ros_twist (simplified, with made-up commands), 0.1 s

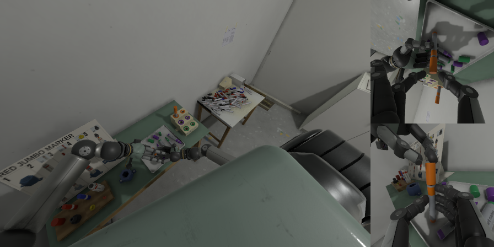R 443 3 69, 42 91 -8, 89 -42 -17, 9, tips 0 -14 144, 23 13 146, 0 12 146, -23 12 146. L 458 22 152, 15 -56 -81, 84 51 -19, 24, tips 0 22 145, 23 -97 134, 0 -20 147, -23 -102 129. Base. Camera 118 -31 806, 52 -25 -82, -43 -90 0

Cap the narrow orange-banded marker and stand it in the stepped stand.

right_twist: {linear: {x: 0.000, y: 0.000, z: 0.000}, angular: {x: 0.00, y: 0.00, z: 0.00}}
right_gripper: {position: 0.000}
right_thumb: {thumb_x: 0.000, thumb_y: 0.000, thumb_z: 0.000}
right_index: {index_x: 0.000, index_y: 0.000, index_z: 0.000}
right_middle: {middle_x: 0.000, middle_y: 0.000, middle_z: 0.000}
right_ring: {ring_x: 0.000, ring_y: 0.000, ring_z: 0.000}
left_twist: {linear: {x: 0.000, y: 0.000, z: 0.000}, angular: {x: 0.00, y: 0.00, z: 0.00}}
left_gripper: {position: 0.025}
left_thumb: {thumb_x: 0.000, thumb_y: 0.000, thumb_z: 0.000}
left_index: {index_x: 0.000, index_y: -0.021, index_z: -0.024}
left_middle: {middle_x: 0.000, middle_y: 0.000, middle_z: 0.000}
left_ring: {ring_x: 0.000, ring_y: 0.000, ring_z: 0.000}
cmd_vel: {linear: {x: 0.000, y: 0.000}, angular: {z: 0.00}}
